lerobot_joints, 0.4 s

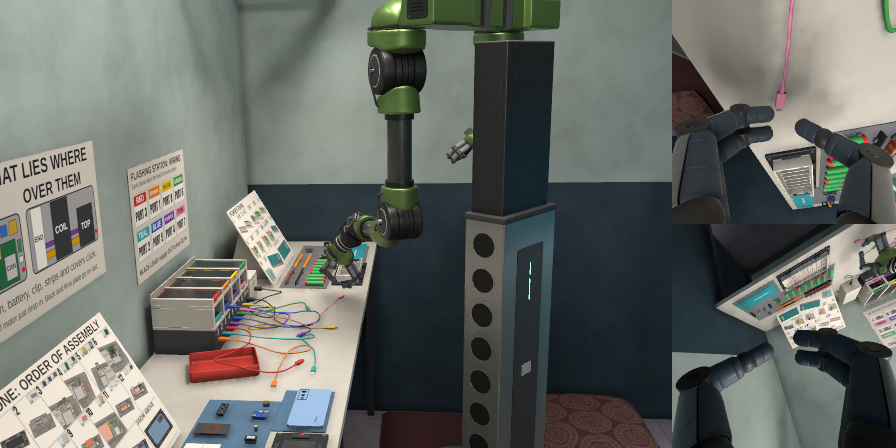R joints 56 3 131 27 -95 -136, 420 -455 392, 57 46 -68, -40 88 26, 19, tips 0 -19 130, 12 17 131, -12 18 130. L joints -28 -8 89 -38 -49 -106, 462 68 44, 17 -15 -97, 91 41 9, 20, tips 0 20 130, 12 -18 131, -12 -18 131. Torso joints 776. Base. Camera -1059 1514 735, 71 -67 -23, -69 -72 -3
{"right_j1.pos": 56.2, "right_j2.pos": 3.3, "right_j3.pos": 131.4, "right_j4.pos": 27.4, "right_j5.pos": -94.9, "right_j6.pos": -135.8, "right_grip.pos": 15, "right_thumb_x.pos": 0.0, "right_thumb_y.pos": -18.8, "right_thumb_z.pos": 129.8, "right_index_x.pos": 11.5, "right_index_y.pos": 17.5, "right_index_z.pos": 130.7, "right_middle_x.pos": -11.5, "right_middle_y.pos": 17.9, "right_middle_z.pos": 130.5, "left_j1.pos": -27.9, "left_j2.pos": -8.1, "left_j3.pos": 89.3, "left_j4.pos": -38.4, "left_j5.pos": -49.0, "left_j6.pos": -106.3, "left_grip.pos": 16, "left_thumb_x.pos": 0.0, "left_thumb_y.pos": 19.6, "left_thumb_z.pos": 129.6, "left_index_x.pos": 11.5, "left_index_y.pos": -17.9, "left_index_z.pos": 130.6, "left_middle_x.pos": -11.5, "left_middle_y.pos": -17.9, "left_middle_z.pos": 130.6, "t1.pos": 775.7, "forward.pos": 0.0, "left.pos": 0.0, "turn_left.pos": 0.0}

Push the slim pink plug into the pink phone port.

{"right_j1.pos": 56.2, "right_j2.pos": 3.3, "right_j3.pos": 131.4, "right_j4.pos": 27.4, "right_j5.pos": -94.9, "right_j6.pos": -135.8, "right_grip.pos": 15, "right_thumb_x.pos": 0.0, "right_thumb_y.pos": -19.0, "right_thumb_z.pos": 129.9, "right_index_x.pos": 11.5, "right_index_y.pos": 17.6, "right_index_z.pos": 130.7, "right_middle_x.pos": -11.5, "right_middle_y.pos": 17.9, "right_middle_z.pos": 129.7, "left_j1.pos": -25.8, "left_j2.pos": -7.4, "left_j3.pos": 82.6, "left_j4.pos": -37.7, "left_j5.pos": -40.2, "left_j6.pos": -108.6, "left_grip.pos": 16, "left_thumb_x.pos": 0.0, "left_thumb_y.pos": 20.1, "left_thumb_z.pos": 129.7, "left_index_x.pos": 11.5, "left_index_y.pos": -18.8, "left_index_z.pos": 130.8, "left_middle_x.pos": -11.5, "left_middle_y.pos": -18.0, "left_middle_z.pos": 130.8, "t1.pos": 775.7, "forward.pos": 0.0, "left.pos": 0.1, "turn_left.pos": 0.0}
